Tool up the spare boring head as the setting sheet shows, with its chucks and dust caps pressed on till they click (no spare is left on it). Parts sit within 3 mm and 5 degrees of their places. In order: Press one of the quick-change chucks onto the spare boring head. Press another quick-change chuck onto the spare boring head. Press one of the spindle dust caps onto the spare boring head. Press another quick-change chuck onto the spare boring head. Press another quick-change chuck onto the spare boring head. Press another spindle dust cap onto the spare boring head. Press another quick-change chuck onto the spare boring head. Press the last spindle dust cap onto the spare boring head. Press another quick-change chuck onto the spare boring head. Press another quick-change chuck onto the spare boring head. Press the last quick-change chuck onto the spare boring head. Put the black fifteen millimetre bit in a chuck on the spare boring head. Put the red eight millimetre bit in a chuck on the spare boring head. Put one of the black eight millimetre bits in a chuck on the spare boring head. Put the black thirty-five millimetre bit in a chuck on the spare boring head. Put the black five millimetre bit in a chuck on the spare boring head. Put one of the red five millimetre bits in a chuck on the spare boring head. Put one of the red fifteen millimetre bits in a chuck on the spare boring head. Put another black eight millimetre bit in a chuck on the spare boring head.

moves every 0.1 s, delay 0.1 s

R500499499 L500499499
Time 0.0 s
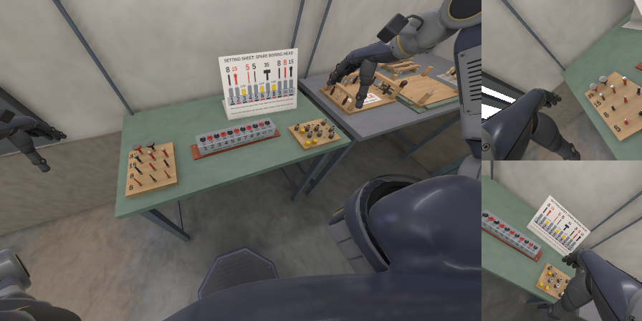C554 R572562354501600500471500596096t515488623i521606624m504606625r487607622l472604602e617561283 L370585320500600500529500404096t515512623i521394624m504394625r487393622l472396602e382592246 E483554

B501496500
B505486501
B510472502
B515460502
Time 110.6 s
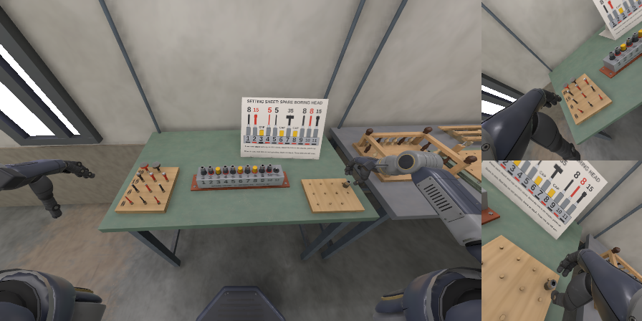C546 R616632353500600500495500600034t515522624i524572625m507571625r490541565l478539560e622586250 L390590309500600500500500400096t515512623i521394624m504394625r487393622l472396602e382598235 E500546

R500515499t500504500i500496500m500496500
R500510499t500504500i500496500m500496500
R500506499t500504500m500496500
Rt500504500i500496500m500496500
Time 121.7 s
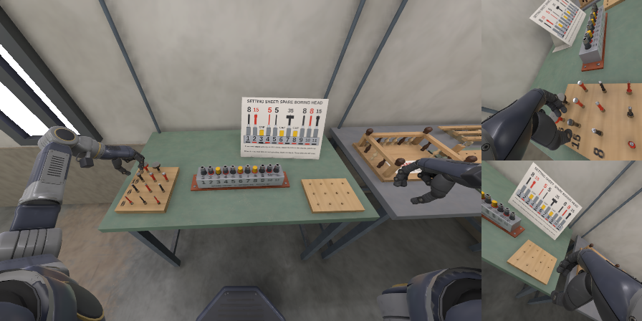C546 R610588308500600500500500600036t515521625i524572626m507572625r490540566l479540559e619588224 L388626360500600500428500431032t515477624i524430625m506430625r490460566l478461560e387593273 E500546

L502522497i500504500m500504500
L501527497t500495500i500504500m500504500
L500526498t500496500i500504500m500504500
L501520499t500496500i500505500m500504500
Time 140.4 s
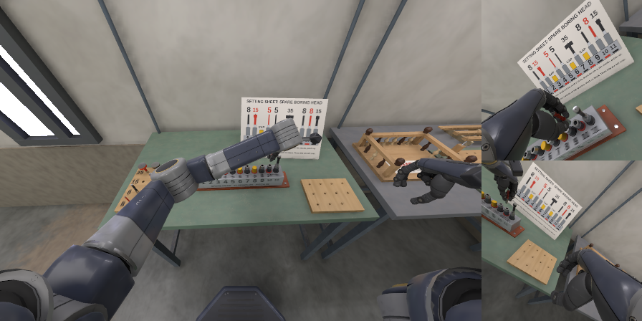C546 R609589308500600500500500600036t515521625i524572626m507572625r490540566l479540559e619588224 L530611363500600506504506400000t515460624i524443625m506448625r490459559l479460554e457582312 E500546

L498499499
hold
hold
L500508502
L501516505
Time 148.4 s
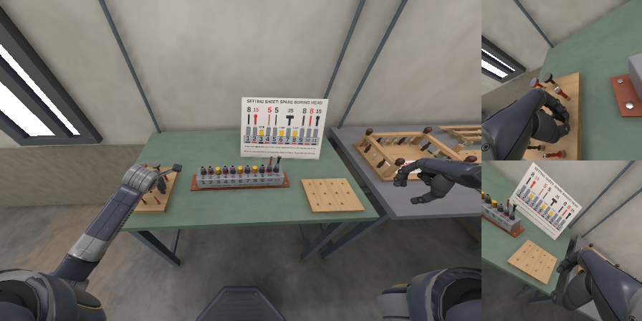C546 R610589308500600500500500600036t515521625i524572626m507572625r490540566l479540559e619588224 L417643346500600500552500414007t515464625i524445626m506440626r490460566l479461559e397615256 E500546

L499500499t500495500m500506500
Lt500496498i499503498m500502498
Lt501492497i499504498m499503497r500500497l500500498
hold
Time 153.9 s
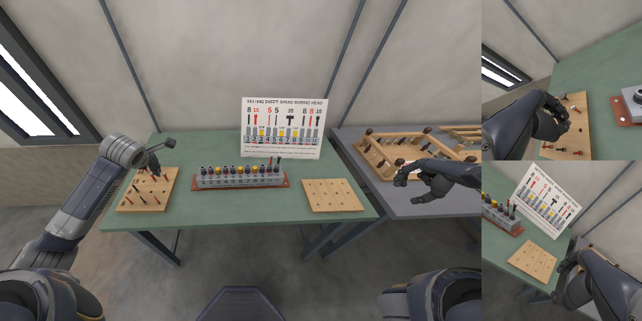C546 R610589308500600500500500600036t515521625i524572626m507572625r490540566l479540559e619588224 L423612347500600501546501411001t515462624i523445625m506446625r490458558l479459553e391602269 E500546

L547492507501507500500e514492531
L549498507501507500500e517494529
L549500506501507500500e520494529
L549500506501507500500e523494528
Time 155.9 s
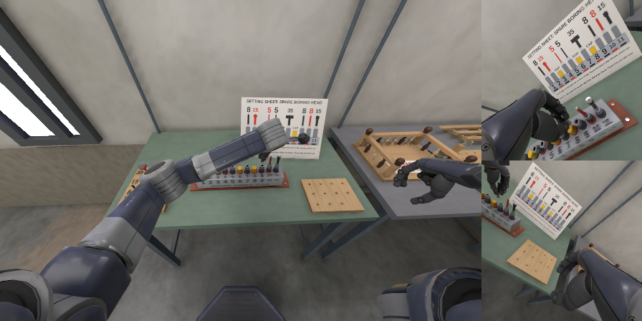C546 R609589308500600500500500600036t515521625i524572626m507572625r490540566l479540559e618588224 L521611362499600506504506400001t515462624i523446625m506447625r490457558l479459553e449584312 E500546

Lm501501499r500501501l500501501
hold
hold
hold
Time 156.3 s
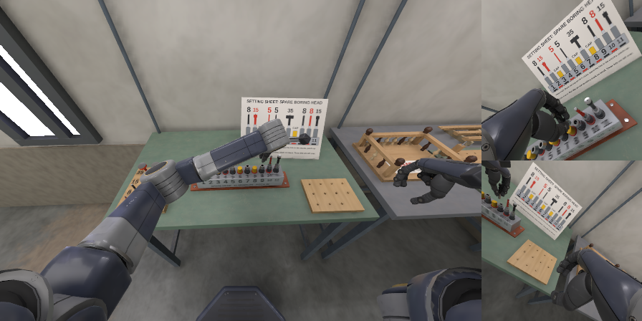C546 R609589308500600500500500600036t515521625i524572626m507572625r490540566l479540559e619588224 L522611362499600506504506400001t515462624i524446625m507446625r490458559l478460553e450584312 E500546

L500507503
L502515506
L501515504
L500511501
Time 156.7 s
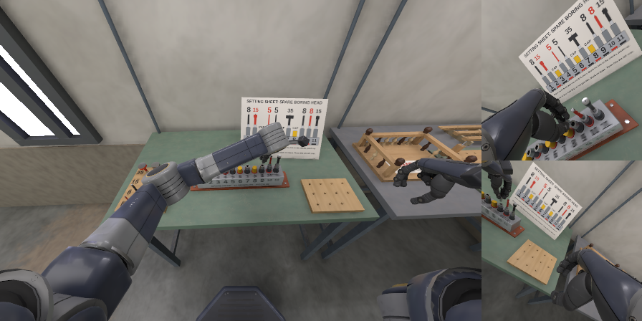C546 R609589308500600500500500600036t515521625i524572626m507572625r490540566l479540559e619588224 L523615364499600506504506400001t515462624i524446625m507446625r490458559l478460554e450585312 E500546

L499507499
L498504498e498500500
L498503499e499498501
L499503500
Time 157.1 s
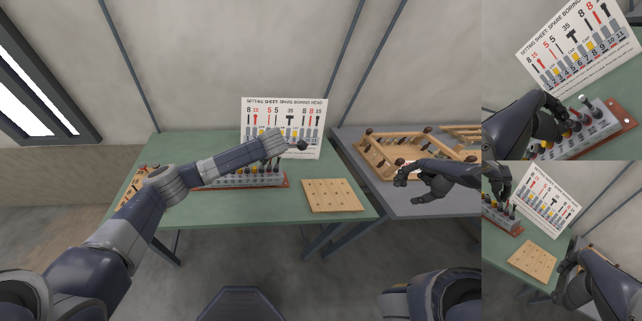C546 R609589308500600500500500600036t515521625i524572626m507572625r490540566l479540559e619588224 L522619364499600506504506400001t515462624i524446625m507446625r490458559l478460554e450587311 E500546

hold
hold
hold
L499504498
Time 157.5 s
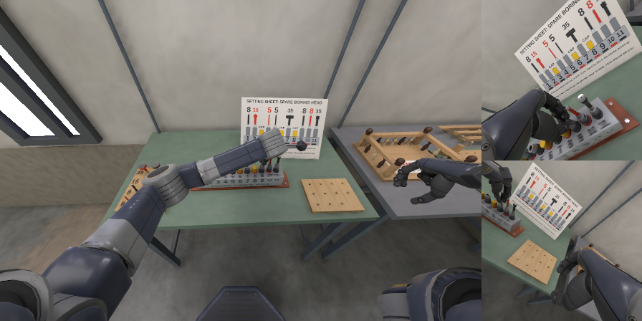C546 R609589308500600500500500600036t515521625i524572626m507572625r490540566l479540559e619588224 L522619365499600506504506400001t515462624i524446625m507446625r490458559l478460554e450587311 E500546

L499508498
L499505499
hold
Lt501495499
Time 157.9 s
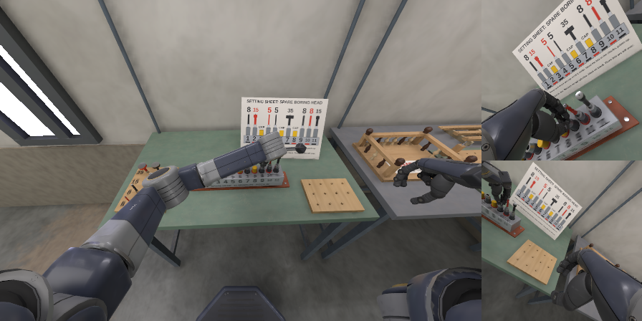C546 R609589308500600500500500600036t515521625i524572626m507572625r490540566l479540559e619588224 L523622364499600506504506400001t515462624i524446625m507446625r490458559l478460554e450588311 E500546

L499499499
Lt501496499
L499500499t500499500i500501500m500501500
Lt500501500i500499500m500499500
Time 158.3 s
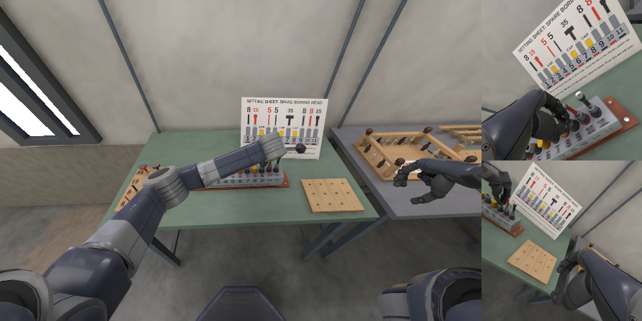C546 R609589308500600500500500600036t515521625i524572626m507572625r490540566l479540559e619588224 L523622364499600506504506400001t515462624i524445625m507446625r490458559l478460554e450588311 E500546

Lt500502500i500498500m500498500
L499499499t500504500i500497500m500496500
L499498499t500505500i500496500m500495500
Lt500511500i500488500m500486500r500501503l500500502
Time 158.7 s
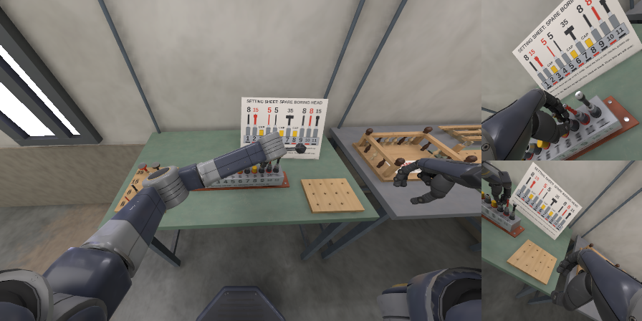C546 R609589308500600500500500600036t515521625i524572626m507572625r490540566l479540559e619588224 L522622364499600506504506400007t515465625i524443625m507443625r490458559l478460554e450588311 E500546

L499497499t500518500i500482500m500480500r500501505l500500503
Lt500518500i500481500m500481500l500500503
L499497499r500500504
L499496499r500500502l500500502
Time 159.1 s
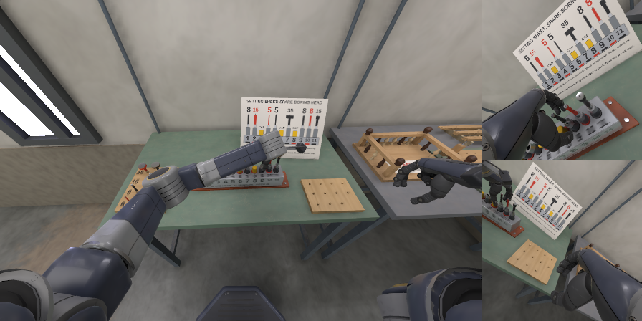C546 R609589308500600500500500600036t515521625i524572626m507572625r490540566l479540559e619588224 L523621364499600506504506400046t515484625i524423626m507422625r490459564l478460557e450588311 E500546

L498492498i499498500r500500502
L496486498
L493476499
L489468499
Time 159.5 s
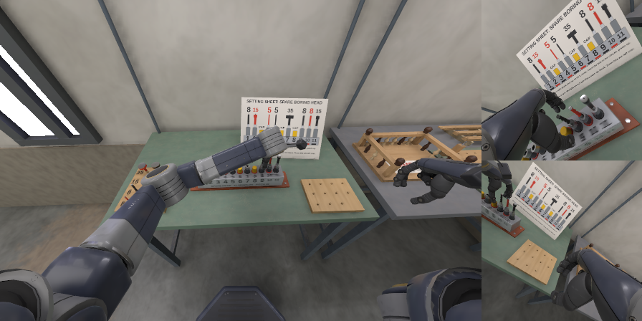C546 R609589308500600500500500600036t515521625i524572626m507572625r490540566l479540559e619588224 L522616364499600506504506400052t515487625i523420626m507419625r490459566l478460558e450586311 E500546

L476470500l501501501e483488504
L462477501e470492502
L453489502500499500500
L449500503499498499500
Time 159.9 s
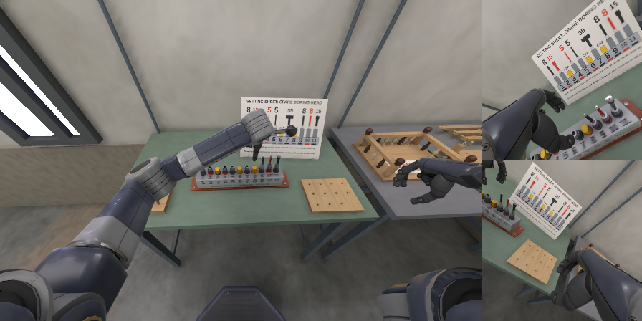C546 R609589308500600500500500600036t515521625i524572626m507572625r490540566l479540559e618588224 L509605365499600506504506400053t515487625i523420626m507419625r490460566l479461559e442582313 E500546

L448505503499497500500
L449505503499497500500e464509487
L449505503499496500500e465508485
L448505503499496500500e467509483
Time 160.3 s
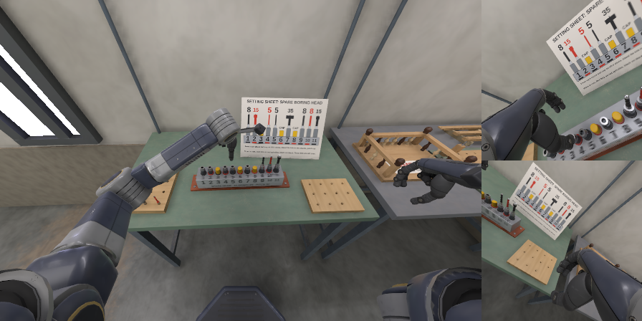C546 R609589308500600500500500600036t515521625i524572626m507572625r490540566l479540559e619588224 L487607367500600505509505401053t515487625i523420626m507419625r490460566l479461559e425587308 E500546

L449505503499496500500e469508482
L449505503499496500500e471507481
L448505503499496500500e473507480
L448505503499496500500e475507479
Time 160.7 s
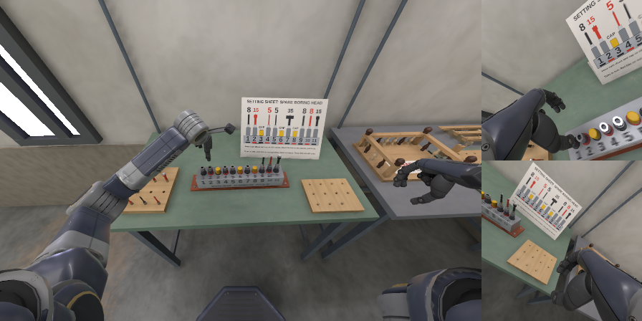C546 R610589308500600500500500600036t515521625i524572626m507572625r490540566l479540559e619588224 L464610369500600504515504401053t515487625i523420626m507419625r490460566l479461559e411591300 E500546

L449505502499496500500e478506479
L449505503499496500500e480505480
L448505503499496500500e481504480
L449505503499497500500e483503481
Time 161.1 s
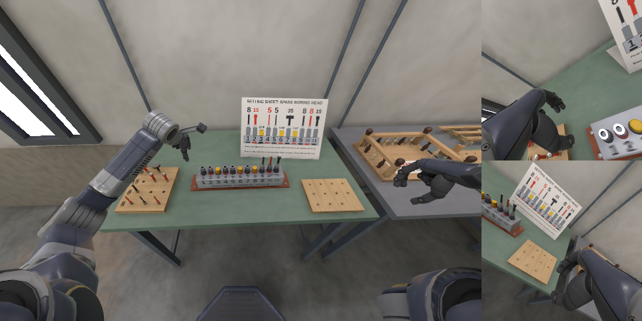C546 R610589308500600500500500600036t515521625i524572626m507572625r490540566l479540559e619588224 L441612370500600502521502402053t515487625i523420626m507419625r490460566l479461559e400593290 E500546

L449505503499496500500e486502482
L449505502499496500500e487501483
L449506502500497500500e488500485
L451508503500497500500e490501486
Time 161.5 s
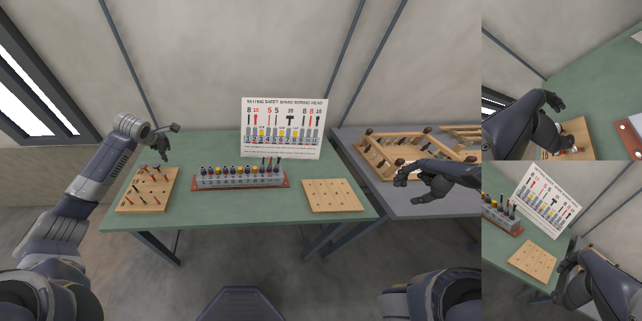C546 R610589308500600500500500600036t515521625i524572626m507572625r490540566l479540559e619588224 L419615372500600500526500404053t515487625i523420626m507419625r490460566l479461559e394594282 E500546

L460515502
L472521501
L485521500
L494516499
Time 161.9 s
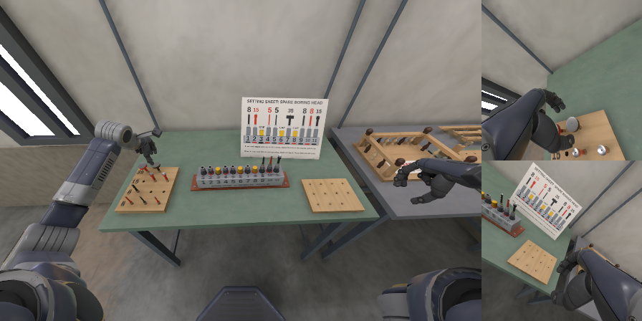C546 R610589308500600500500500600036t515521625i524572626m507572625r490540566l479540559e619588224 L403622373500600500528500404053t515487625i523420626m507419625r490460566l479461559e391596277 E500546

L499508499
hold
hold
L500500499
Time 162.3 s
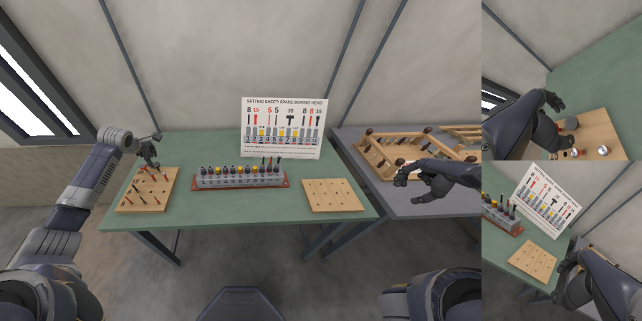C546 R610589308500600500500500600036t515521625i524572626m507572625r490540566l479540559e619588224 L402625373500600500528500404053t515487625i523420626m507419625r490460566l479461559e392599275 E500546

L500501499t500496500i500504500m499504500
L500508501t500495500i500505500m499505500
L500514502t500495500i500505500m500505500
L501516501t500495500i500505500m500505500
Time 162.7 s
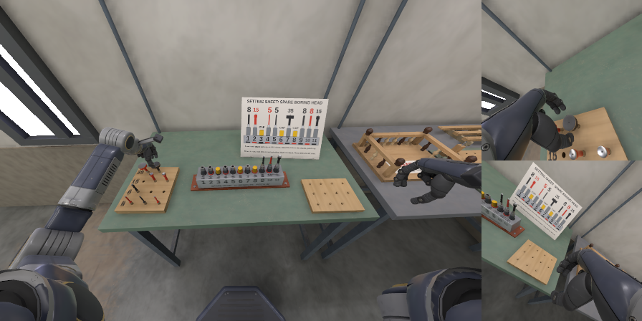C546 R610589308500600500500500600036t515521625i524572626m507572625r490540566l479540559e619588224 L403628374500600500528500404045t515483625i523423626m506423625r490460566l479461559e392599275 E500546

L500514499t500496500i500505500m500505500
L500509499t500496500i500506500m500505500
L499504499t500495500i500506500m500505500
L500502499t500495500i500506500m500505500
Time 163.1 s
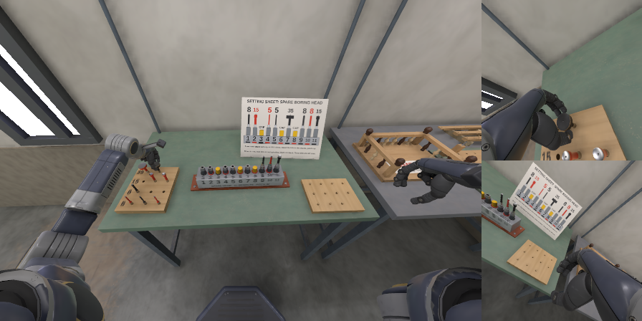C546 R610589308500600500500500600036t515521625i524572626m507572625r490540566l479540559e619588224 L403633374500600500528500404034t515478625i523430626m506429625r490460566l479461559e394602274 E500546

Lt500495500i500506500m500505500e498497500
Lt500496499i500502499m500501499
Lt500491498i500503499m500502499r500500498l500500499
Lt501488497i499504498m500503498r500500497l501500497
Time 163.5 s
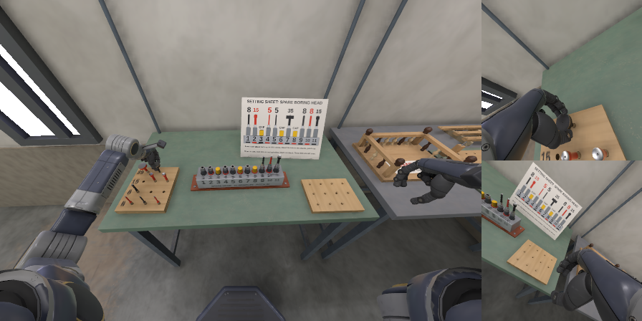C546 R610589308500600500500500600036t515521625i524572626m507572625r490540566l479540559e619588224 L403634374500600500528500404030t515477625i524433626m506432625r490460566l479461559e393602274 E500546

Lm500504499
Li499506499m500506499r500500497l501499497
Lr500500497
Lm500506498r500500497l500500498
